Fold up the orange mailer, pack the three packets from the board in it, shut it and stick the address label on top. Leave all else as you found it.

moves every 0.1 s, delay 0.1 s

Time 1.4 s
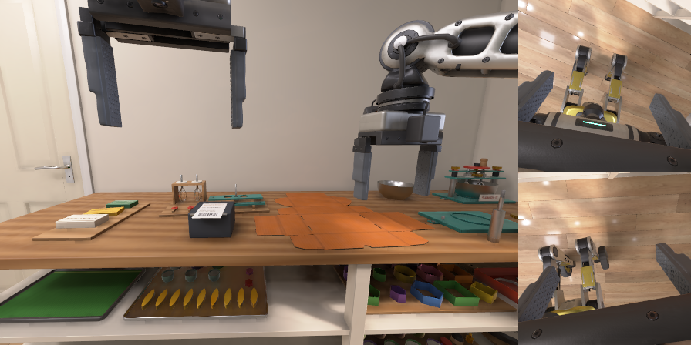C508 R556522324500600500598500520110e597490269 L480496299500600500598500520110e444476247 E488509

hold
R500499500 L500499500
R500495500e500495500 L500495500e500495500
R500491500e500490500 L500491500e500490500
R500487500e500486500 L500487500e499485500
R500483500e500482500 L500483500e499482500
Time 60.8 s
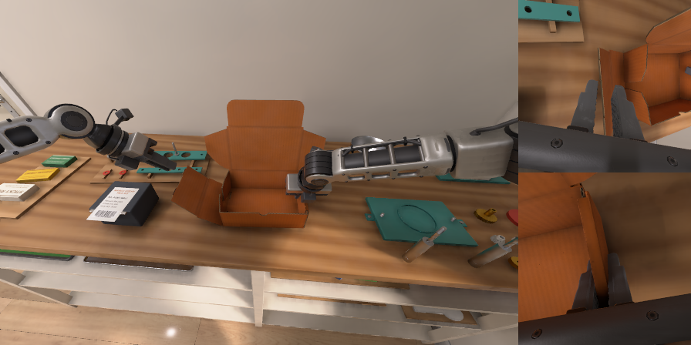C541 R534613348501590543600500497009e593533297 L439584350551579535586456472017e379536267 E500542

hold
hold
hold
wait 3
L501500501
hold
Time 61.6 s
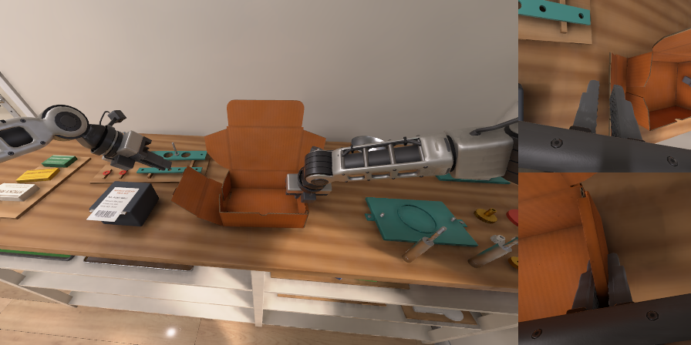C541 R534613348501590543600500497009e593533297 L437585351551578535586454476014e379536266 E500542

hold
hold
L502519500500500498500
L506535499500501496500e502508503
L517533499500503492500e504513505
L528520501500505488500e507516509
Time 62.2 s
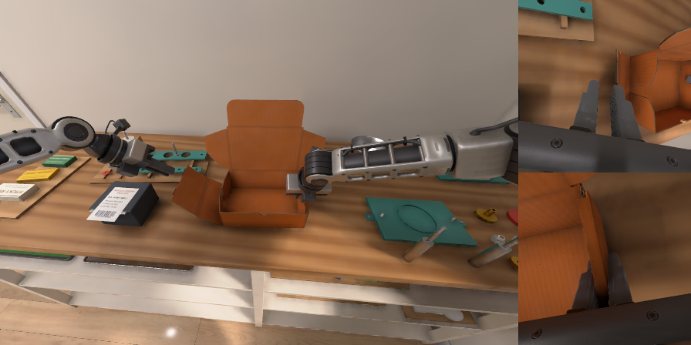C541 R534613348501590543600500497009e593533297 L438592351554577535584452476014e379538267 E500542

L533512502499508481500e510522511
L537507503499511477516e514526514
L540503505500510479500e517525517
L543499505500508484531
L543497504500505490500
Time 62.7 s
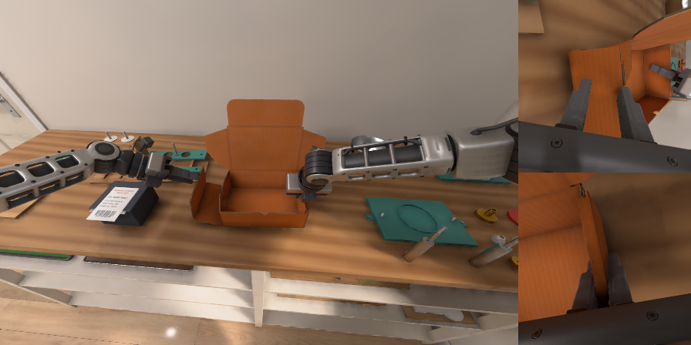C541 R534612348501590543600500497009e593533297 L456597351580554524559427465031e386549273 E500542

L543498502500502497509
L540501501500497505500
L540509498499495512500
L531516496498493517500e510473520
L521523495498492520500e513466522
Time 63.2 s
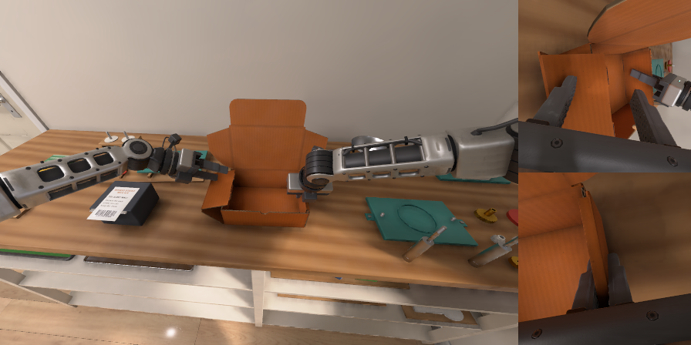C541 R535613349502590543600499496009e593533298 L475594353580554526560428465062e392549282 E500542

L516528493497492520495e519465524
L514532491495491520500
L512534488494491520500
L510537486494490521497e529501522
L507542484493488523500e534510523
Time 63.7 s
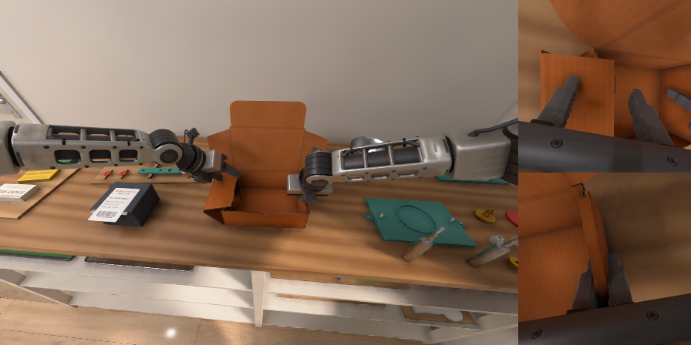C541 R535614348502590543600499496009e593533298 L479598355546579542589461476057e400528293 E500542

L504545483492487523489e540510524
R495505500499499501500 L500548482491489518500e538511520
R500502502500500500500 L500501502499502496504
hold
hold
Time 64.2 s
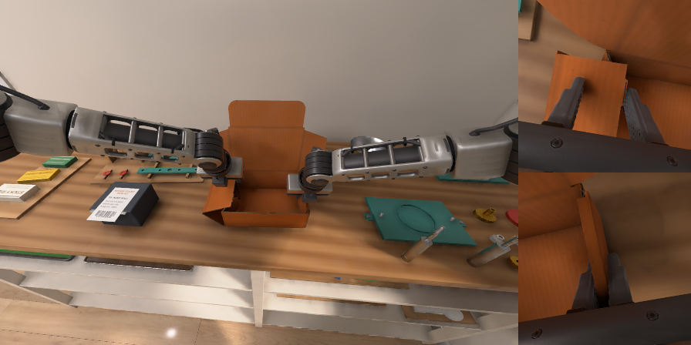C541 R534613348502590543600499497009e592533297 L479600354511586550599494490051e412525300 E500542

hold
hold
hold
hold
L500503500499500499525
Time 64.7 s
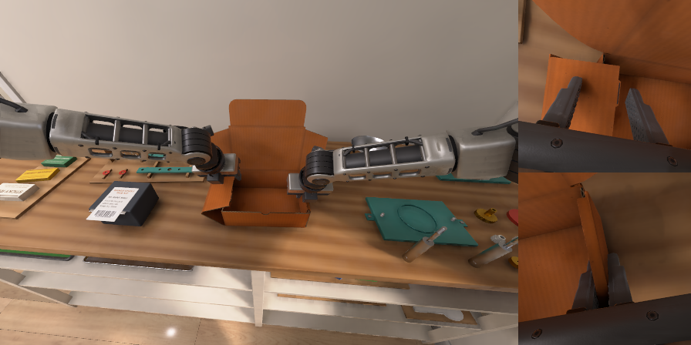C541 R535613348502590543600499496009e593533297 L479599355517585549598487488051e410526298 E500542

hold
hold
hold
L499494501
L499476501
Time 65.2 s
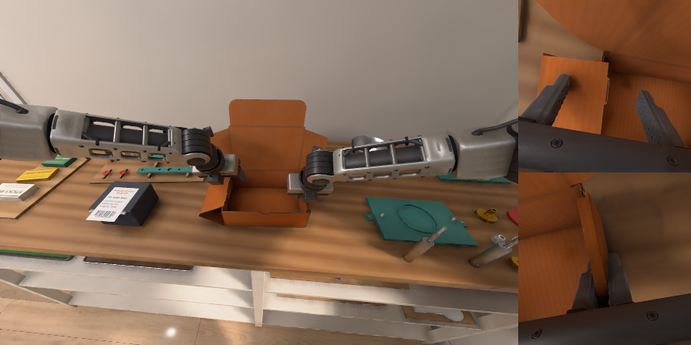C541 R535613348502590543600499496009e593533297 L479600355518586548598486488076e410526298 E500542

L496461500500500499490
L486461499499502496500
L474472497498503492483e469490477
L464486496497504490500
L458496495496505488483
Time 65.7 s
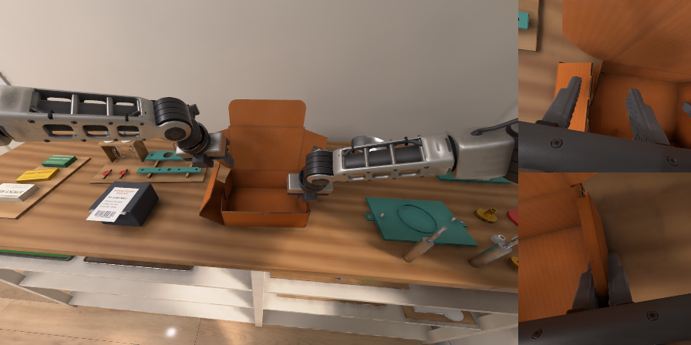C541 R535613348502590543600499496009e593533297 L473584354524585547597480486049e400520291 E500542

L456501494496506487500
L456501494496505488483
L457501494496505488500
L462501495497505489500
L478501497
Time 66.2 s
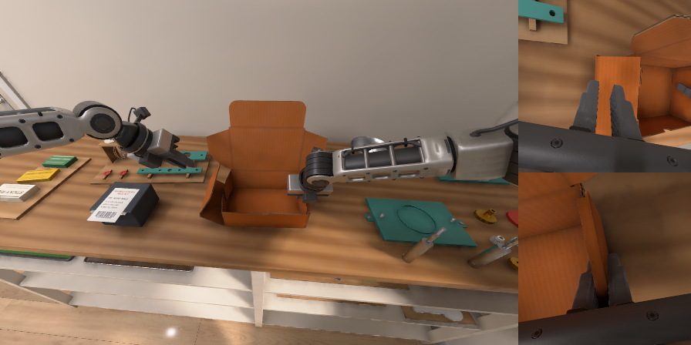C541 R535614348502590543600499496009e593533297 L449583351547580537588457480015e382528272 E500542

hold
L502500501500501500500
L501501501
hold
L502505500500501498500
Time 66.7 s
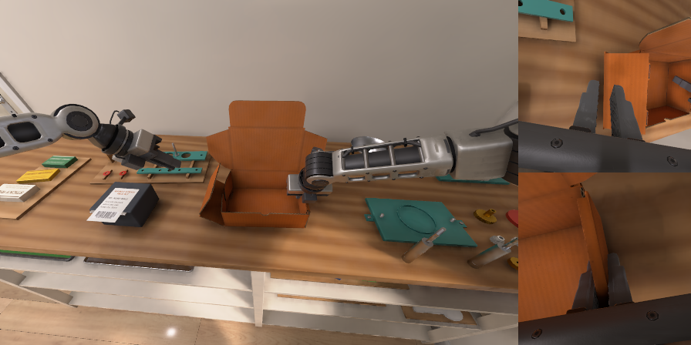C541 R535614348502590543600499496009e593533297 L444583350553577535585452477015e380530269 E500542

L509519502500504492500
L515532504500507487508
L517537505500508484500e510527514
L518536504500508483515
L517536504500508484500
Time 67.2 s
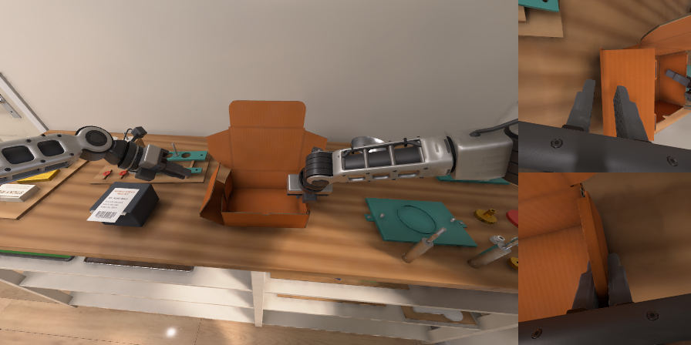C541 R535613348502590543600499496009e593533297 L449595351568567529573438471023e383538273 E500542

L518532503501507485508
L522517502501504490500e515530508
L524504500500502495500e510519503
L523502499500502497500e509514504
L522502499500501498500e507511503
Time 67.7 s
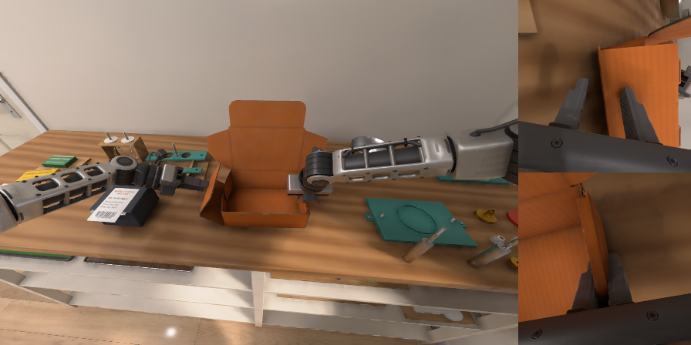C541 R535614348502590543600499496009e593533297 L460607353584550521554424464038e391555278 E500542

L522493498
L525486497500500501510
L526484497
L524484499500499503509
L522489500500498507500
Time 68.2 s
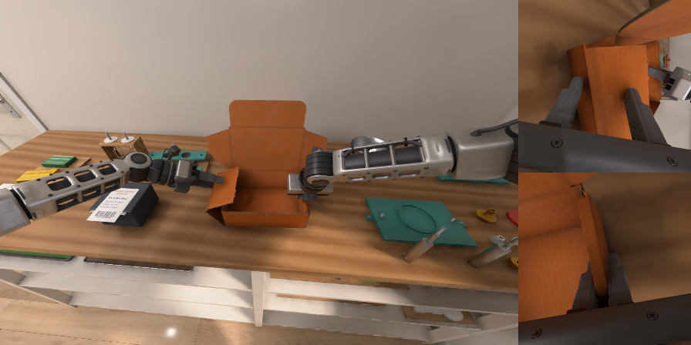C541 R535613348502590543600499496009e593533297 L472602352585548521553423464048e392555279 E500542

L520494502500496511505
L515503501500493516500
L511509498500490520500e511455521
L507512497500490521495e519449524
L503512497500490521500e526456523
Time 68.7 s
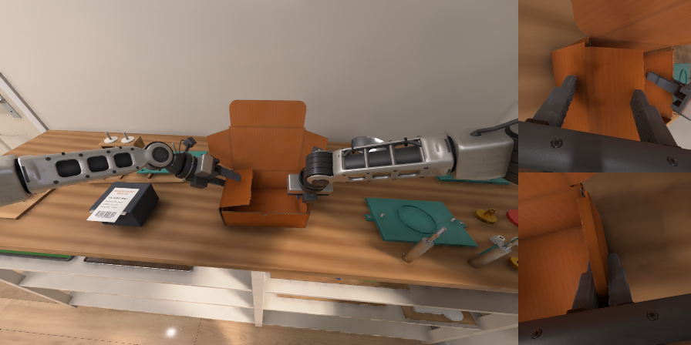C541 R535613348502590543600499496009e593533297 L482600351568567529574439470063e396540288 E500542

L501514497500490522500e526475519
L499516497500489523496e528490518
L498518498500487525500
L496518498500487526490
L493517499500489522500
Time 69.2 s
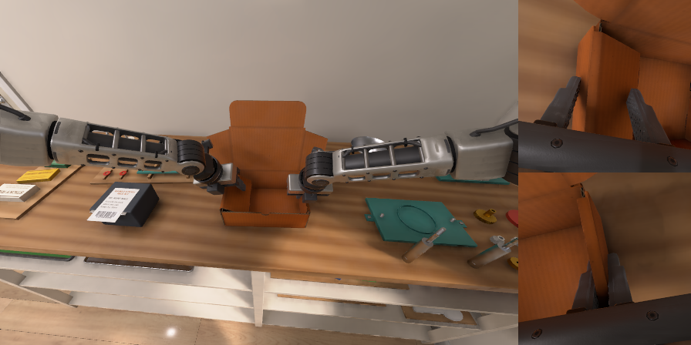C541 R535614348502590543600499496009e593533297 L482608350527588540596476486054e411526298 E500542

L491515499500492515484
L489512500500496508500
L492510499499499502486
L494506500
hold
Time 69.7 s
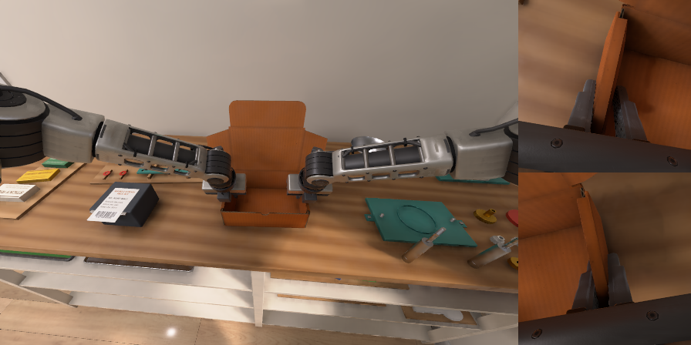C541 R535614348502590543600499496009e593533297 L479614349501591542600499498019e420527303 E500542

hold
L497505500499500502491
hold
hold
hold
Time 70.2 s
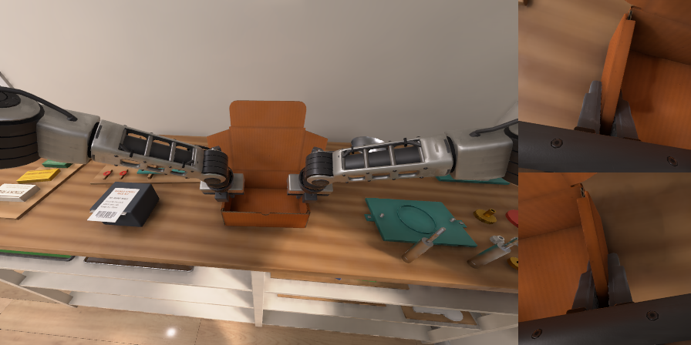C541 R535614348502590543600499496009e593533297 L478614350502591542600500497009e420527303 E500542

hold
R499503500 L500505500
R500509501499499500500 L500509500
R501515502498498501500 L500514500
R501522502 L500520500e507510503
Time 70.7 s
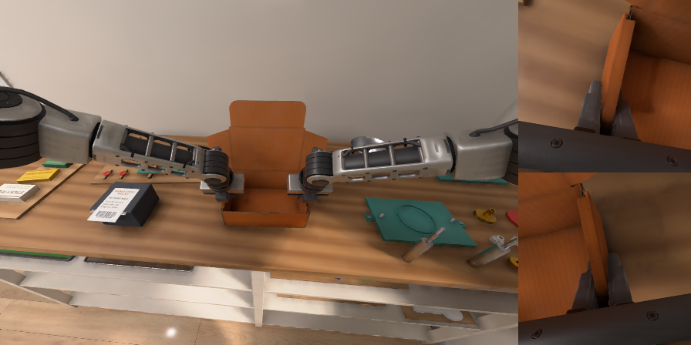C541 R535614349502590543600499496009e593533297 L478614350501590543600500497010e420528303 E500542

R501528502 L500525500e507512503
R501529501 L500525500e505513503
R501527500 L500523500
R501525500 L500523500
L500523500
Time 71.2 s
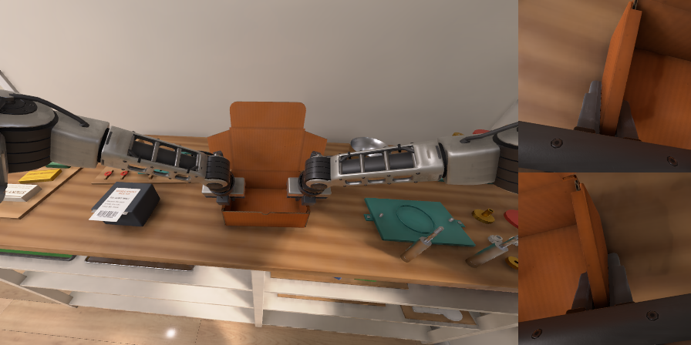C541 R535618350502590543600500496010e592536299 L478618351501590543600500497010e422530305 E500542

L500523501
R501524501
hold
R501524501499499500517 L500522501501499500516
R501523501 L499522501501499501500
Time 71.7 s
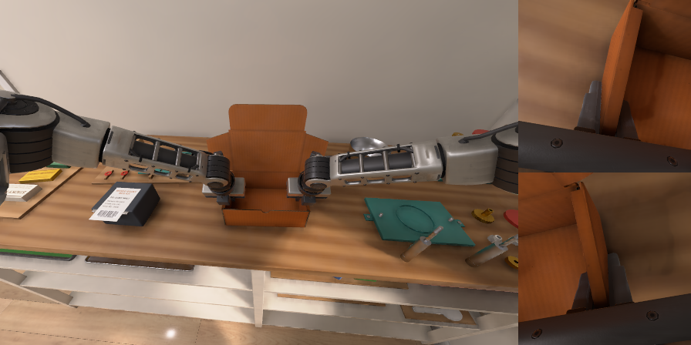C541 R535618350502590543600500497009e592536299 L478618351501591541600500497009e422530305 E500542

R503522501499500498500 L498521501501498503500
R506520502501502493500 L495520502502496507500
R509519503502504489500 L493519502502494510500
R507520503502504492500 L495520502503495508500
hold
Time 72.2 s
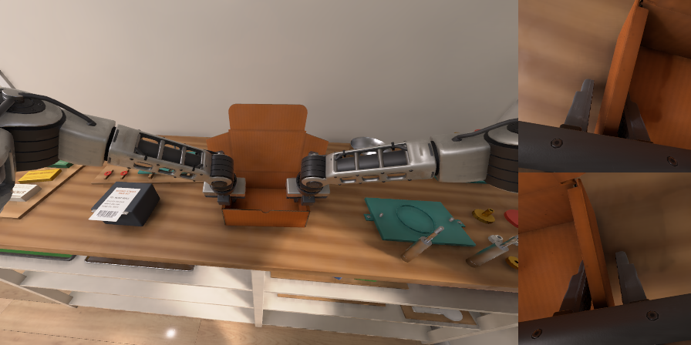C541 R537618349509591540600492495026e589536300 L476618350493592540600508501025e425529306 E500542

hold
R498494503503499504500e509493496 L504495502502501496500
R495468503503496509500e521481491 L507468502502503491500
R496443503504497508500e521470488 L504443502504502494500
R501435494502498503503 L499435494502502498504e481463487
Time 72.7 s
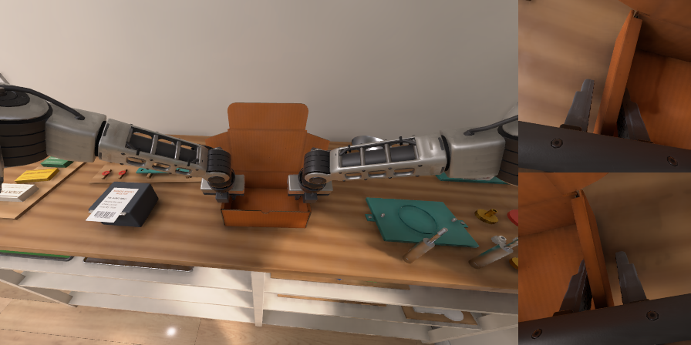C542 R536612348504592540600497497026e593532296 L477612348499592539600502499025e420525301 E500542

R513445483499496501500 L487445483499504499500e474466481
R524456472496493501503 L476455473497507499506e463472473
R529460463495491501500 L470461464495509499500e455480465
R530462459495490501504 L468462460495510499503e455486460
R531464459495490501500 L468464460494510499500e456493457
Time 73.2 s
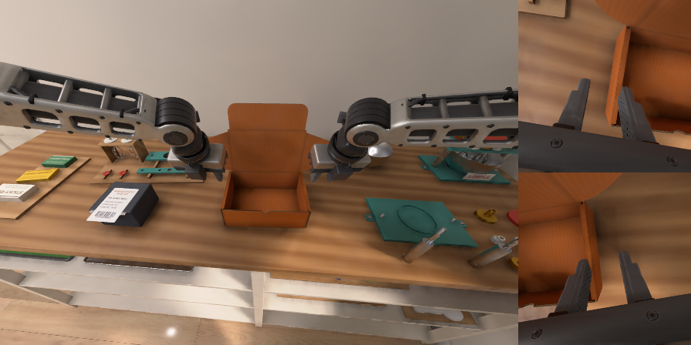C541 R544584337496593537600502507033e608518283 L468584338505593537599499489033e403509290 E500542

R531464459494490502504 L468464460494510499504e460497454
R531464459494490502500 L468464460494510498500
R529466462495491501500 L470466462494509498500
R517479476496494501500 L482479476496506499500
R506494492 L494494492
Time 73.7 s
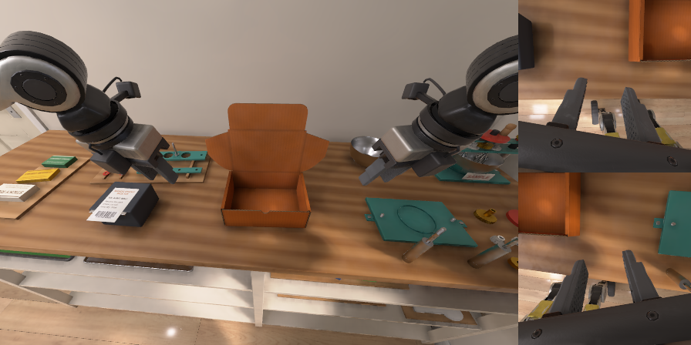C541 R561564316487595528597506525041e625518257 L451564317514595527596494471040e382509265 E500542

hold
hold
hold
hold
R500500499
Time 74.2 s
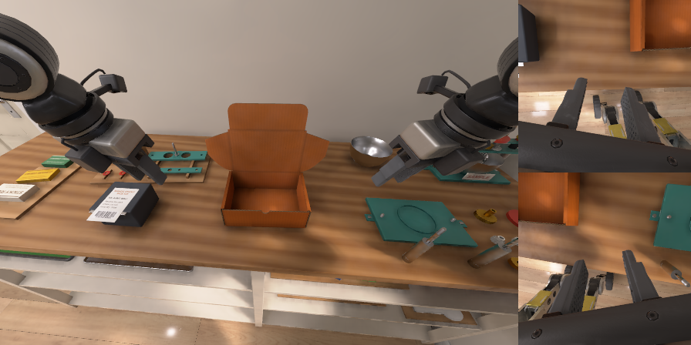C541 R562562313486596525596507527041e626519255 L450562315514596525595494469040e381510263 E500542

L499500499
L499500499
hold
hold
hold
B500500497
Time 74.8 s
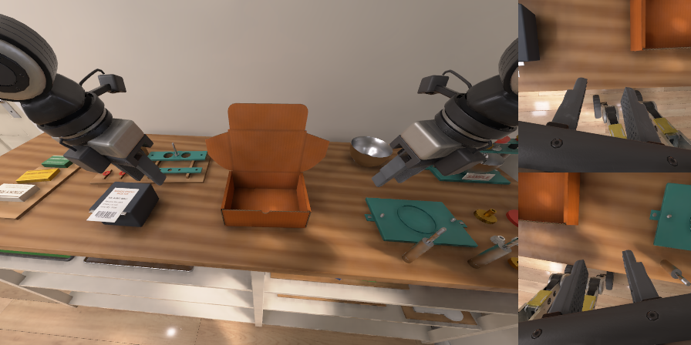C541 R562562313486596525596507527041e626519255 L449562315514596525595494469040e381510263 E500542

B500500491
B500500484
B500500478
L501500500 B500500472
R501500499 B500500466
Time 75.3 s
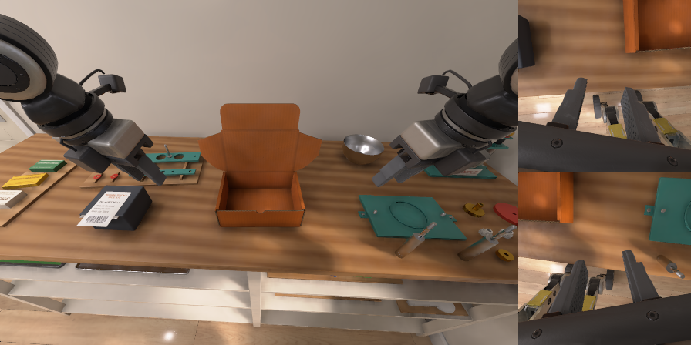C541 R562562313486596525596507527041e626519255 L449562315514596525595494469040e381510263 E500542

B500500460
B500500455
B500500450
B500500445
B500500440
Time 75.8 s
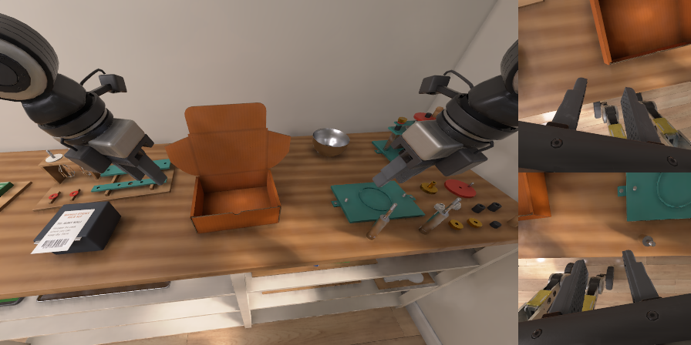C541 R562562313486596525596507527041e626519255 L450562315514596525595494470040e381510263 E500542

R501501500500501500500 L501500500 B500500435
B500500431
B500500428
B500500425
B500500422
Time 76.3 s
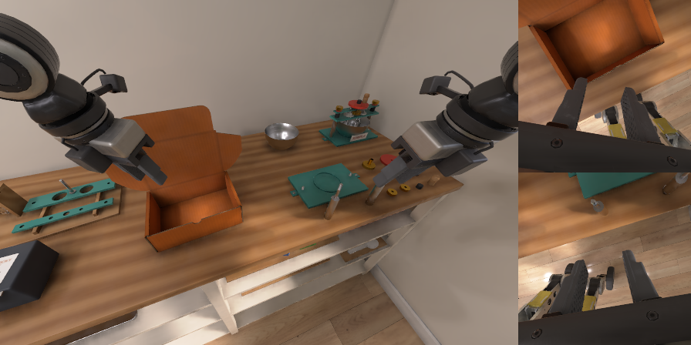C541 R563562313486596525596507526041e626519254 L450562315514596525595494470040e381510263 E500542

B500500420
B500500418
B500500417
L500500500 B500500416
B500500415
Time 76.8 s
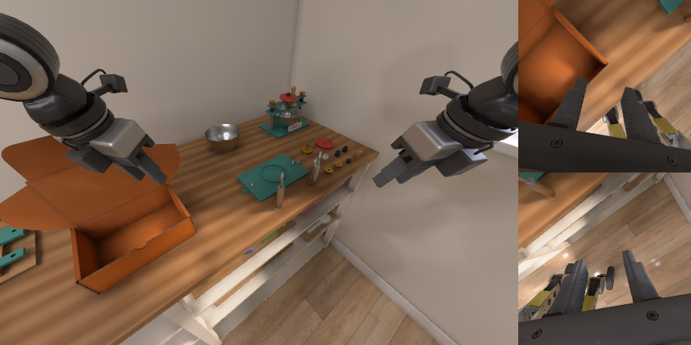C541 R563562313486596525596507526041e626519254 L450562315514596525595494470040e381510263 E500542

B500500415
B500500416
L500500500 B500500418
B500500419
B500500421
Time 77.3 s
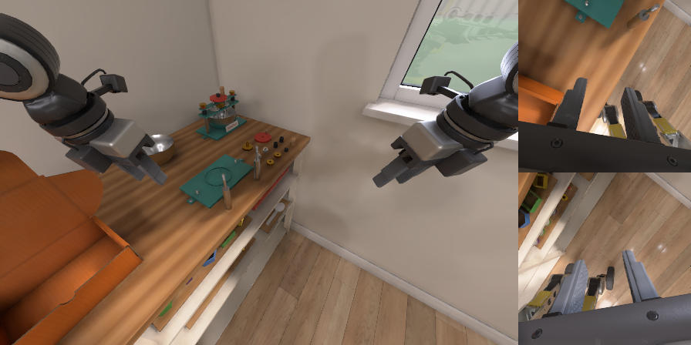C541 R563562313486596525596507526041e626519254 L450562315514596525595494470040e381510263 E500542

B500500423
B500500426
B500500430
B500500434
B500500438
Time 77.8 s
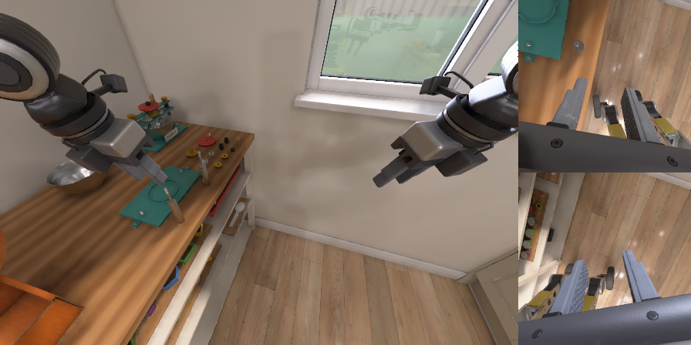C541 R562562313486596525596507526041e626519254 L450562315514596525595494470040e381510263 E500542

B500500442
B500500447
B500500452
R499500500 L499500500 B500500458
B500500463
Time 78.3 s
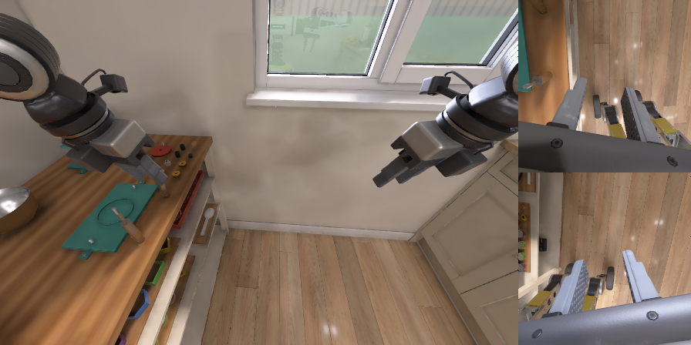C541 R562562313486596525596507526041e626519254 L450562315514596525595494470040e381510263 E500542

B500500469
B500500475
B500500482
R499500501500499499500 L499500499 B500500488
hold
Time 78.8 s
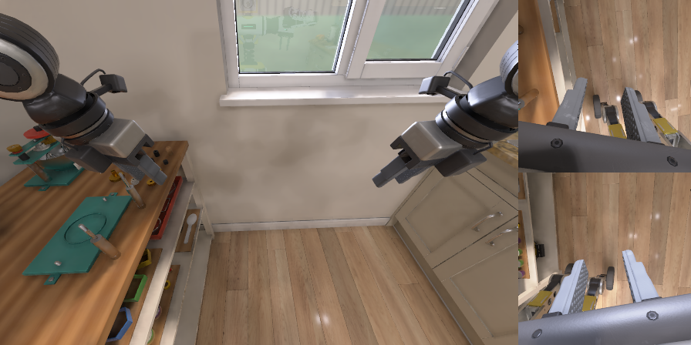C541 R562562313486596525596507526041e626519255 L450562315514596525595494470040e381510263 E500542

R500500500500500500500 B496500499
R500500500 B486500500
B473500500
B461500500
B451500500
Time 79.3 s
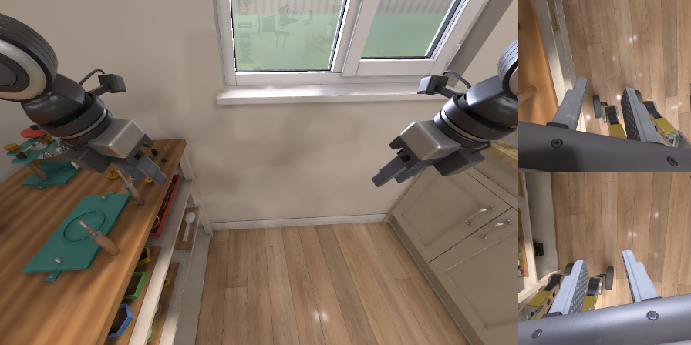C542 R562562313487596525596507526041e626518254 L449562315514596524595494470040e381510262 E500542

B443500499
B439500499
B437500500
B438500500
B441500500
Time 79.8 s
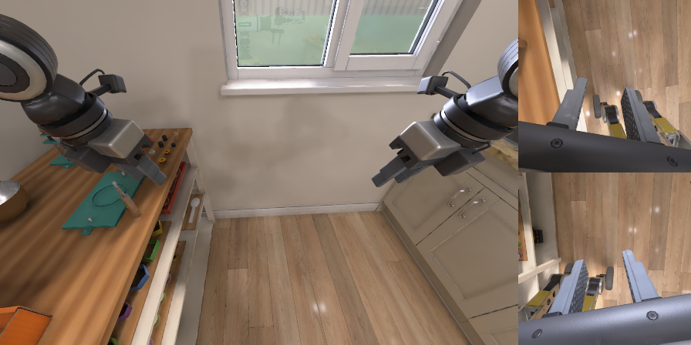C541 R562562313487596525596507526041e626519255 L449562315514596525595494469040e381510263 E500542

B447500500
B455500500
B465500500
B477500500
B490500500
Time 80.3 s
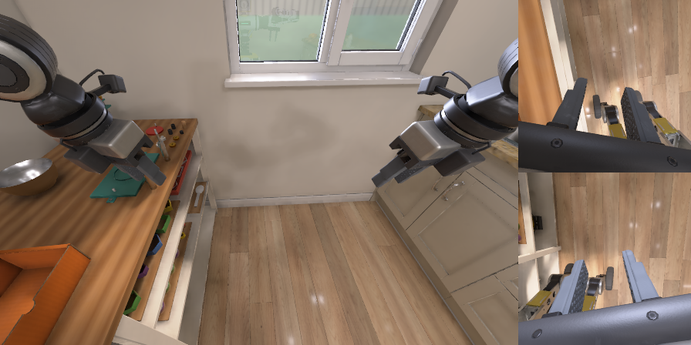C541 R562562313487596526596506526041e626519256 L449562315514596525595494469040e381510263 E500542

B499500503
B501500510
B500500519
B500500528
L499500499 B500500537
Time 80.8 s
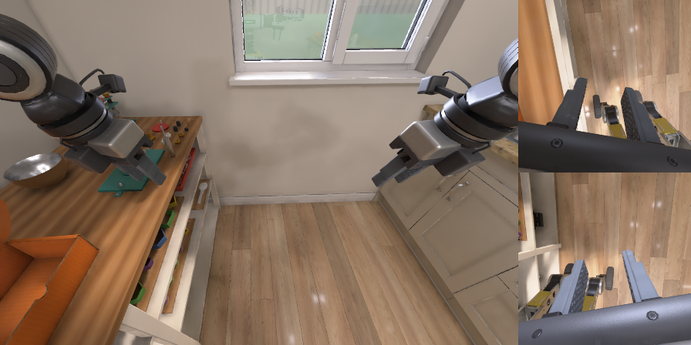C541 R562562313486596525596507526041e626519255 L449562315514596525595494470040e380510262 E500542

R499500501 B500500544
B499500551
B499501558
B500501564
L499500500 B500500569
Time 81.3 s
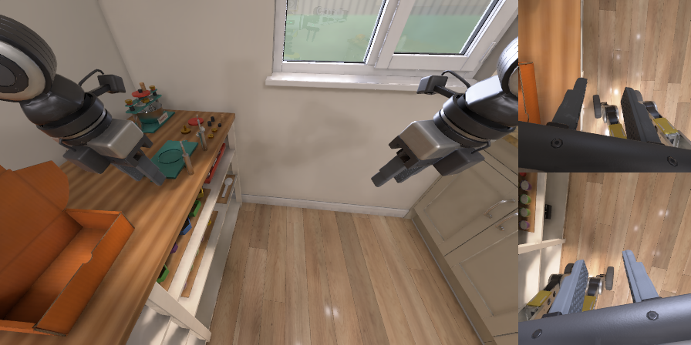C541 R562562313486596525596507526041e626518255 L449562315514596525595494470040e380510262 E500542

B500499574
R500500500 B500500577
B500500579
B500500581
B500500581
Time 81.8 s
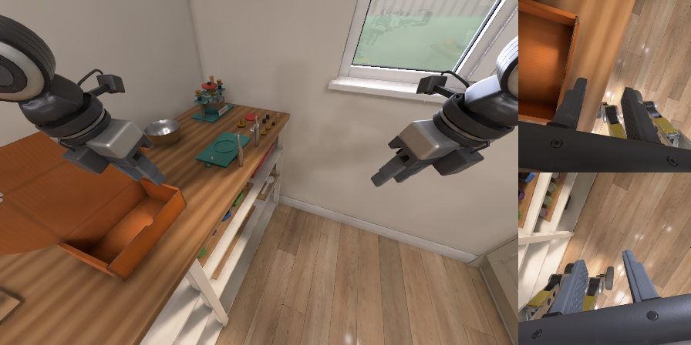C541 R562562313487596525596507526041e626518255 L449562315514596525595494469040e380510262 E500542

B500500581
B500500580
B500500577
B500500574
B500500570
